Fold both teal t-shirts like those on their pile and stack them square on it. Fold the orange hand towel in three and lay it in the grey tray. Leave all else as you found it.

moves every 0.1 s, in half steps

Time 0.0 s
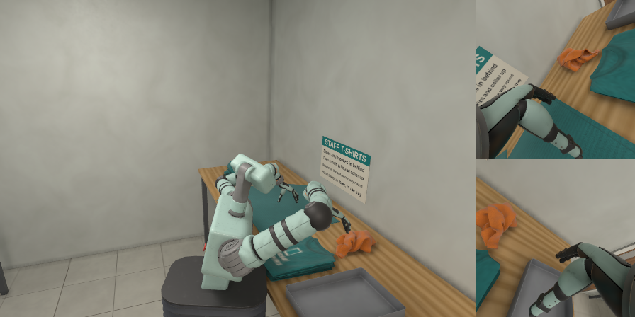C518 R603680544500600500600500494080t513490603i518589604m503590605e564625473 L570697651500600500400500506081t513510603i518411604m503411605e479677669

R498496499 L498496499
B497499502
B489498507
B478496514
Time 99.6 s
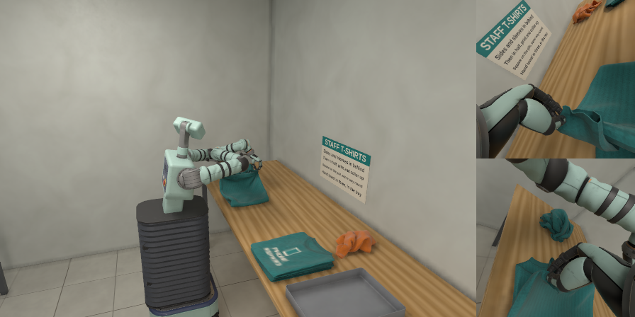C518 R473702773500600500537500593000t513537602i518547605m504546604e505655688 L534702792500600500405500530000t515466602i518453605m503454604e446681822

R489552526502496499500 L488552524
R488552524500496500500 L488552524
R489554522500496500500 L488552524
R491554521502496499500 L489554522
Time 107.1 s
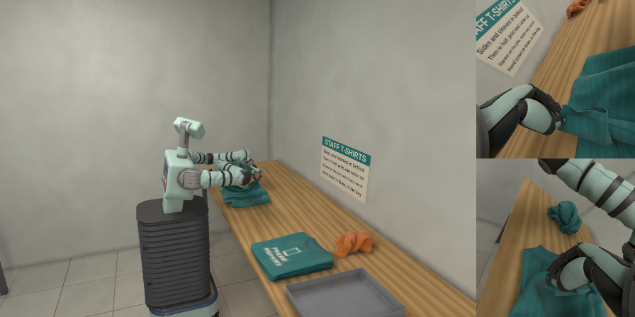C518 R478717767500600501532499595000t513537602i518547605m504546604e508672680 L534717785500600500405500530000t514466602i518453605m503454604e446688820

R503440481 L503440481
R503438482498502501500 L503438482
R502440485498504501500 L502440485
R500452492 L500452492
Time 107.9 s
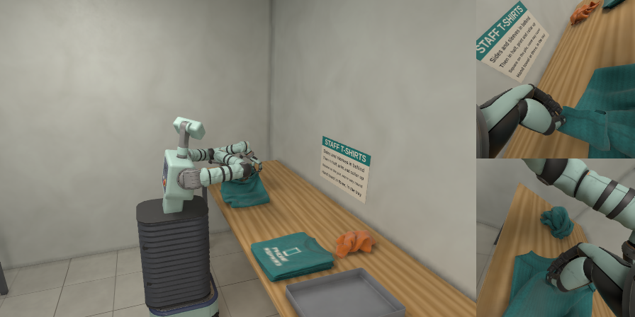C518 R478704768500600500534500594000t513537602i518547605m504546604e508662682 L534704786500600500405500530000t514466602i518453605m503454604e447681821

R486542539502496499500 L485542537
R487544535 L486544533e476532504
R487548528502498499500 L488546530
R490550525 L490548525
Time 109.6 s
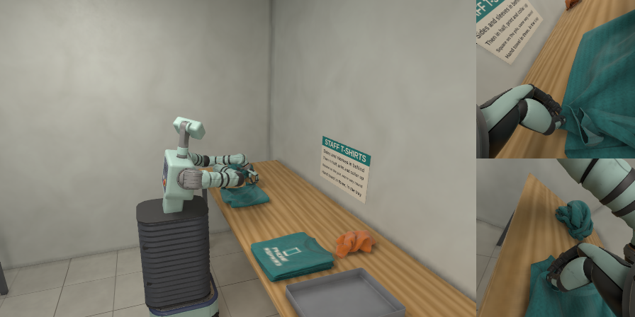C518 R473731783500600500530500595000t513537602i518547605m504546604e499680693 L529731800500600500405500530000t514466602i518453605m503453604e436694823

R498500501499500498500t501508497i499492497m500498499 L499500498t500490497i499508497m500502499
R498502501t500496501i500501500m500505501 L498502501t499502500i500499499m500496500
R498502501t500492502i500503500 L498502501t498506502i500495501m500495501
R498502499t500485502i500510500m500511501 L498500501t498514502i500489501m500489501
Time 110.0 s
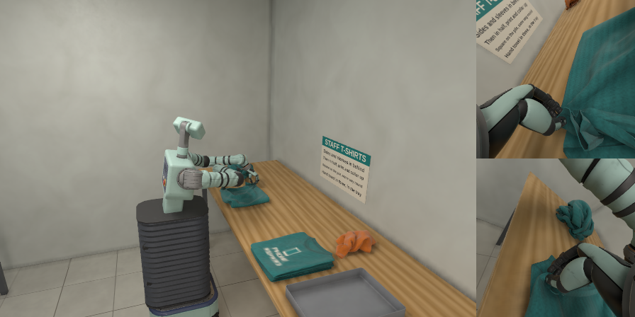C518 R473732783500600500530500595004t513532603i518549605m504550605e498680694 L529732801500600500405500530007t513469604i518450605m503449605e436695823

R498502499t500491502i500505501m500504501 L498500499t499509502i500493501m500495501
R498502501t500491501i500507501m500507501 L498502499t500509500i500492500m500493500
R498502501t500497500i500502500m500502500 L498502501t500501500i500499500m500499500
R498502499t500493500i500507500m500507500 L498502501t500506500i500494500m500494500
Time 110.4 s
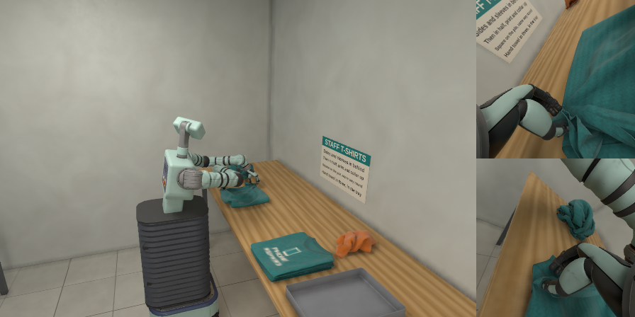C518 R473733784500600500530500595021t513523605i518556605m504557605e497681694 L529733801500600500405500530023t513478604i518443606m503443605e436695823

R498502501t500490500i500509500m500509500 L496500501t500508500i500492500m500492500
R493494512 L493492512t500508500
R490480524e487474527 L490480524
R491454519e496446522 L491456519
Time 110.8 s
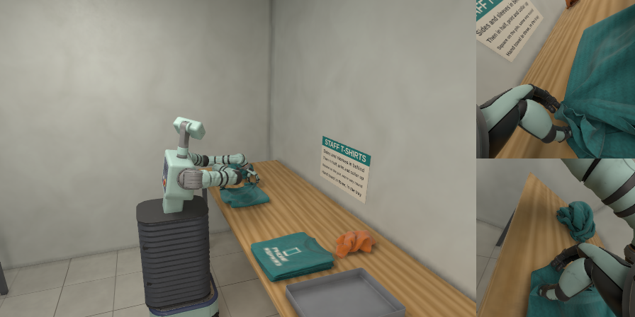C518 R471731787500600500530500595039t513514605i518565606m504565605e496679697 L528731805500600500405500530039t513486605i518435605m503435605e434694824

R496428507e505442511 L496430507
R500420492e512450497 L500418494
R503422481 L503420481500504500500
R510432462 L511432464500508500500
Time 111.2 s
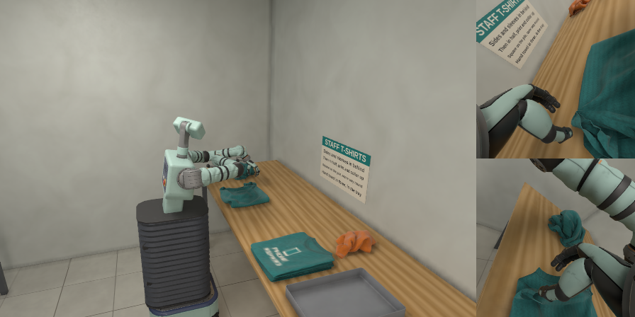C518 R472714785501600500530500595039t513513605i518565606m504565605e498667697 L528714803500600500405500532039t513487605i518435605m503435605e436686826

R514446444 L516444446500510500500
R519458434 L519456434500510500500
R521468428 L521468428500512500500
R520476424 L523476425500514500500
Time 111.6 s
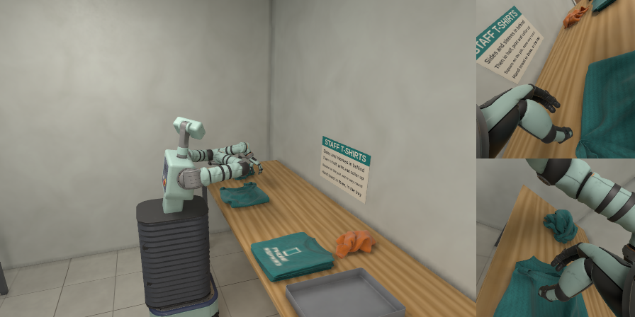C518 R477706771501600501530499595039t513513605i518565606m504565605e506661685 L533706789500600500408500540039t513487605i518435605m503435605e445682823

R519484426 L521482426500512500500
R515490442 L515486442500510500500
R510494460 L508492462
R505498480 L503496482499502498500
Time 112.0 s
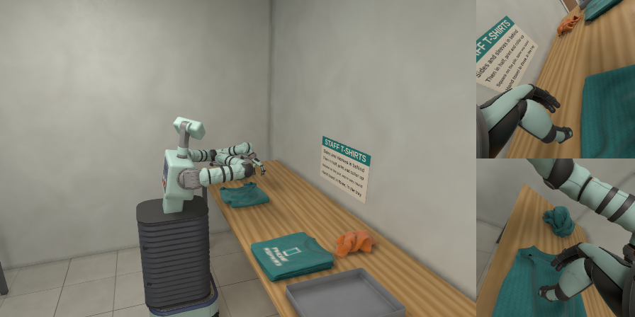C518 R480704760501600501530499595039t513513605i518565606m504565605e511659674 L537705778500600501411500545039t513487605i518435605m503435605e452681817

L500496494
hold
hold
hold
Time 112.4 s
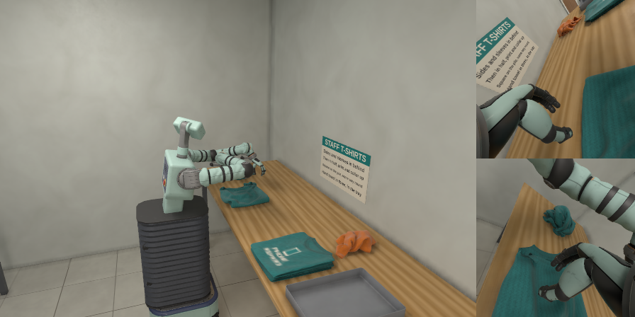C518 R480705760500600500530500595039t513513605i518565606m504565605e512659674 L537705778500600500411500546039t513487605i518435605m503435605e452682817

B499503495
B497508486
B494513477
B492519467
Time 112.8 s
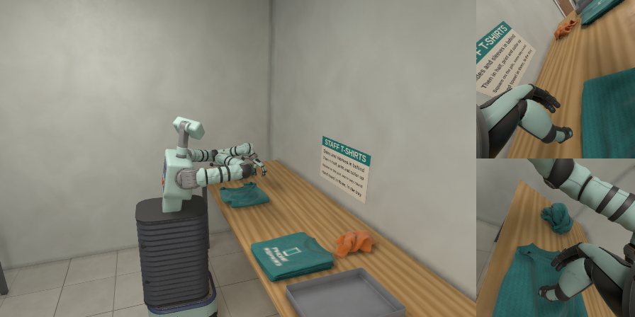C518 R480705759500600500535500594039t513513605i518565606m504565605e508659672 L538705774500600500414500550039t513487605i518435605m503435605e455682818

B491524458
B489528450
B488533443
B487537437
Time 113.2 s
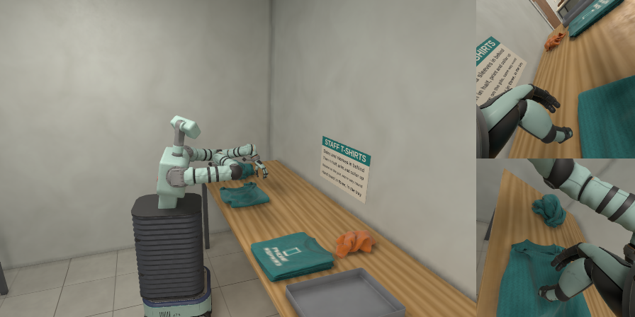C518 R481705757500600500550500587039t513513605i518565606m504565605e495659667 L540704762500600500423500564039t513487605i518435605m503435605e465682819

B485539431
B485541427
B485544424
B484545422
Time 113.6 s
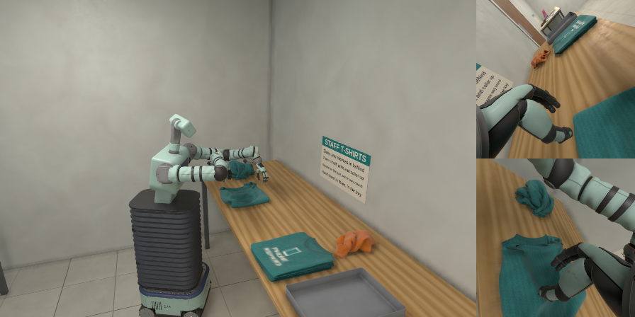C518 R481705754500600500568500573039t513513605i518565606m504565605e475659663 L540704746500600500440500580039t513487605i518435605m503435605e479682818

B484545421
B484544422
B484543424
B485542428
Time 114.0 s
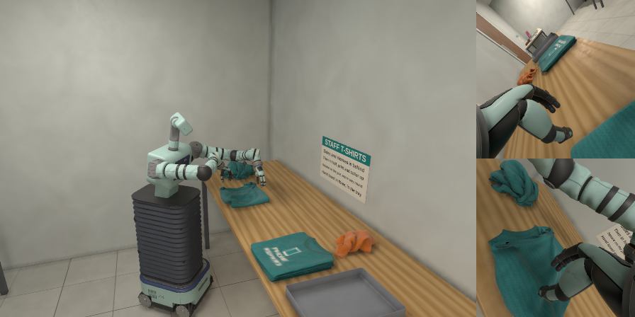C518 R480705751500600500584500555039t513513605i518565606m504565605e453659664 L536704729500600500460500592039t513487605i518435605m503435605e494682814

B486539433
B487535438
B488532444
B490528451
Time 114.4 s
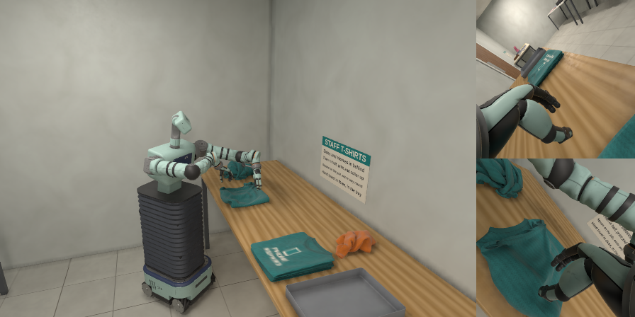C518 R480705750500600500592500540039t513513605i518565606m504565605e435659669 L531705718500600500476500597039t513487605i518435605m503435605e505682808

B491522460
B493517469
B495512479
B497507489
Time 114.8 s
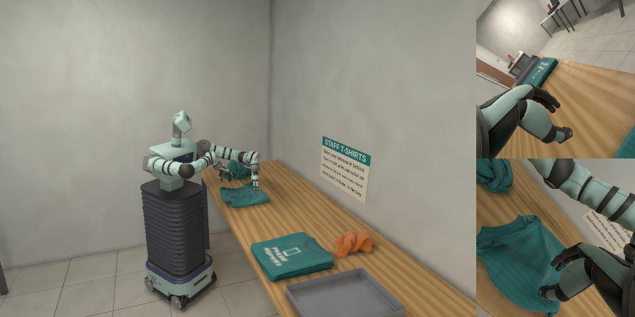C518 R479705748500600500595500530039t513513605i518565606m504565605e427659672 L527705712500600500486500599039t513487605i518435605m503435605e510682803

hold
hold
hold
hold
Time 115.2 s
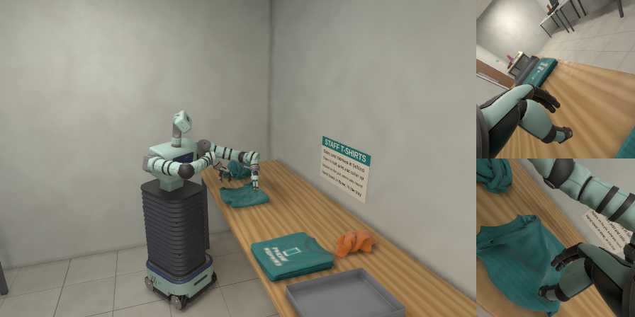C518 R479705748500600500595500530039t513513605i518565606m504565605e427659673 L527705712500600500487500599039t513487605i518435605m503435605e511682803

hold
R501500496500508500500i500501500 L500500506m500499500
R505504488500516500500t500499500i500502500m500501500 L505504511500498500500t500501500i500499500
R510508483500522500500 L509506518502496499500m500499500
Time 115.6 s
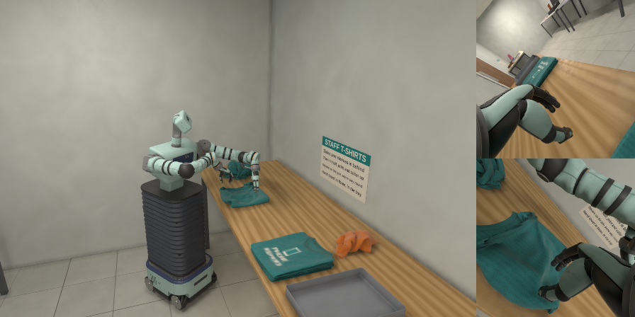C518 R481706747500600500598500522040t513513605i518566606m504566605e427658673 L528706714500600500485500599040t513487605i518434605m503434605e511682805

R513510480501528502500t500498500i500502500m500502500 L512510522502496499500t500502500i500498500m500498500
R513510478499532502500 L513512523502496501500
R514512477498534501500t500498500i500502500m500502500 L513510525502496501500t500502500i500498500m500498500
R514512477500534500500i500501500 L513510525502496499500
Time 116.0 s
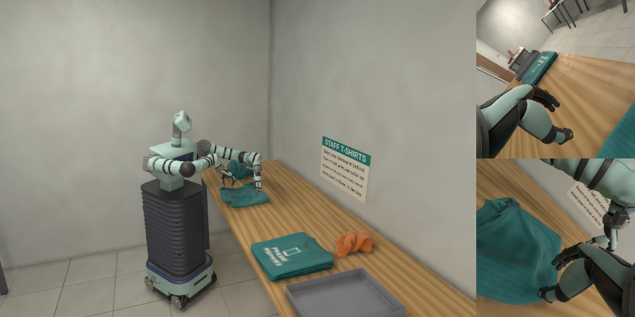C518 R484709742498600500600502497044t513511605i518568606m504568605e428657675 L531709719500600502482498598044t512489605i518432605m503432605e510683809

R514510475501532502500t500498500i500502500m500502500 L515512523502494499500t500502500i500498500m500498500
R514510475501532502500i500501500 L515512523m500499500
R514512475500532500500t500498500i500502500m500502500 L513512523502496499500t500502500i500498500m500498500
R513510478498532501500 L513510523502496499500
